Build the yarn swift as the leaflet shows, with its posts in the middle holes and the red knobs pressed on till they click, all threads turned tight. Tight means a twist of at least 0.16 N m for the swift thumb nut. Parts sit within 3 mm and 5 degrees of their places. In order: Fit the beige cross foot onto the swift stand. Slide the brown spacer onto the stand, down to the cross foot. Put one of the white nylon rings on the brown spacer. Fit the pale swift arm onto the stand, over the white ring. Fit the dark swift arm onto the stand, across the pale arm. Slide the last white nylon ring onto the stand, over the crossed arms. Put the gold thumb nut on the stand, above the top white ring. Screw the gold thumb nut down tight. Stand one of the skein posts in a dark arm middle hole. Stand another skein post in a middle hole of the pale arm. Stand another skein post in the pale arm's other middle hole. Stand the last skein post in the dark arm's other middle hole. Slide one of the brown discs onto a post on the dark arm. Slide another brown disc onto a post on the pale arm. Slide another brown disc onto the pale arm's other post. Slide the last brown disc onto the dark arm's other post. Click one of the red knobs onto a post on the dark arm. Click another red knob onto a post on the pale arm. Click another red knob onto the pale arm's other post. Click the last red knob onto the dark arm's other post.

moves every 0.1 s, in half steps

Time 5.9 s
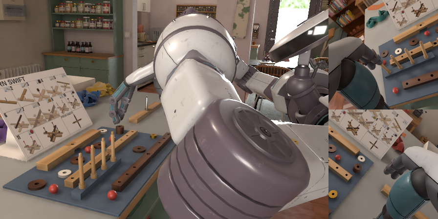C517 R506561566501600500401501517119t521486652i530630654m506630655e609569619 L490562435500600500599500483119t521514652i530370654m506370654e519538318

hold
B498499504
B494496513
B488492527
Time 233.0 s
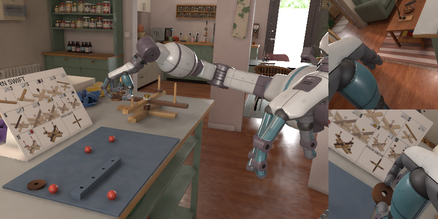C517 R453582560494600495403495524023t523527634i525588635m509555579e573565617 L560562379500600500590500545119t521514652i530370654m506370654e653538302

R531458601500510500500
R531460601501512498500e538520518
R530460603501512498500e534514516
R530462600500510500500
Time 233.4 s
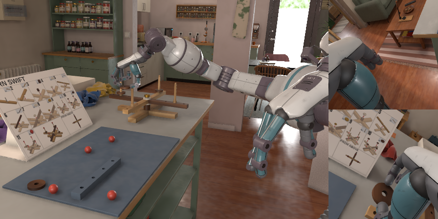C517 R460574581494600495405496531023t523527634i525588635m509555579e582570621 L560562379500600500590500545119t521514652i530370654m506370654e653538302

R529474598t504523491m500501499
R526484587502504501500
R518506562
R510520533
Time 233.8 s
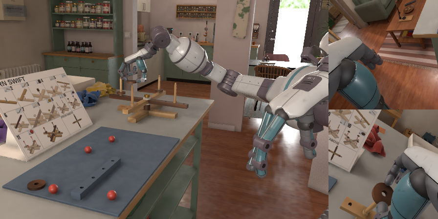C517 R464572597493600495406495534024t524527634i525588635m509556579e588575623 L560562379499600500590500545119t521514652i530370654m506370654e653538302

R502518513
R501508503501500498500
hold
hold
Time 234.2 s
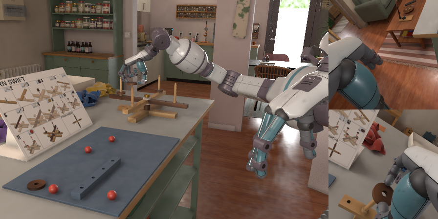C517 R464574598493600495406495534024t523528634i525588635m509556579e589576623 L560562379500600500590500545119t521514652i530370654m506370654e653538302

R500500496501500503500
R499500493502500505500
R501500494502500505500
hold
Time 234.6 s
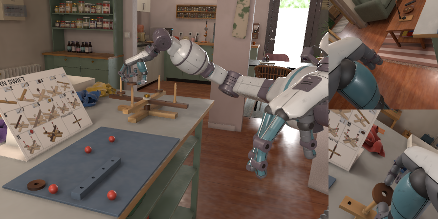C517 R465574597491599496406492534024t523528634i525588635m509556579e590577624 L560562379500600500590500545119t521514652i530370654m506370654e653538302

Rt506523490
hold
hold
R498502499
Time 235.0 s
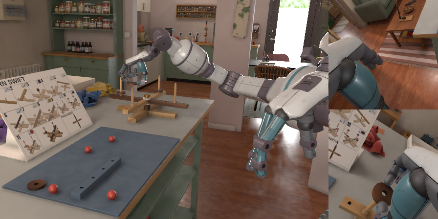C517 R464574597490599496406492534024t524528634i525588636m509556579e590577624 L560562379500600500590500545119t521514652i530370654m506370654e653538302

R498504499
R500508500
R500510500
R500512500
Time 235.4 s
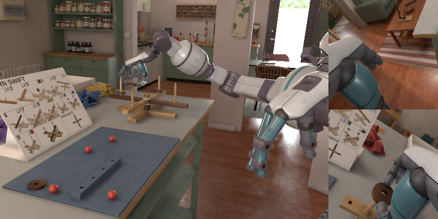C517 R464576597491599496406492534024t524528634i525588636m509556579e591577624 L560562379500600500590500545119t521514652i530370654m506370654e653538302

R500512500
R500512500
R500512500
R500512500
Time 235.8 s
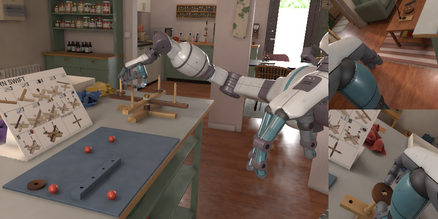C517 R464578597491599496406492534024t525528634i525588636m509556579e592578624 L560562379500600500590500545119t521514652i530370654m506370654e653538302

hold
hold
hold
R501494503
R501486503
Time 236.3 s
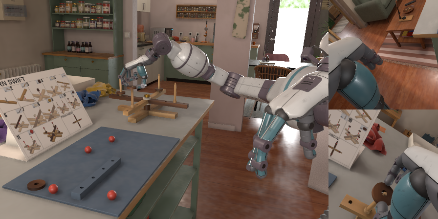C517 R464578597491599496406492534024t525528634i525588636m509556579e592578624 L560562379500600500590500545119t521514652i530370654m506370654e653538302

R502486501
hold
hold
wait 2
R502500501501500503500
